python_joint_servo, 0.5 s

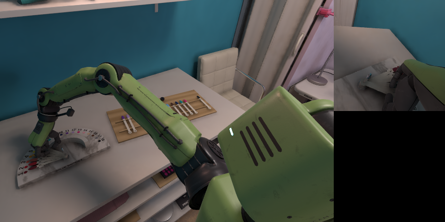R joints -51 125 60 55 88, 510 -518 35, -6 -8 -100, 72 69 -10, 6, tips 17 31 106, 18 62 108, 7 43 72, -10 40 64. Torso joints 558. Base. Camera 250 70 659, -26 -73 -64, -95 30 4
arm.servo_j([-0.885, 2.174, 1.056, 0.956, 1.531])
arm.gripper.move(0.006)
arm.move_thumb(0.017, 0.031, 0.106)
arm.move_index(0.018, 0.062, 0.108)
arm.move_middle(0.007, 0.043, 0.072)
arm.move_ring(-0.010, 0.040, 0.064)
torso.move(0.558)
base.move(0.000, 0.000, 0.000)

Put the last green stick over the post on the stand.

arm.servo_j([-0.875, 2.175, 1.041, 0.986, 1.535])
arm.move_thumb(0.018, 0.032, 0.106)
arm.move_middle(0.007, 0.043, 0.074)
arm.move_ring(-0.010, 0.040, 0.065)
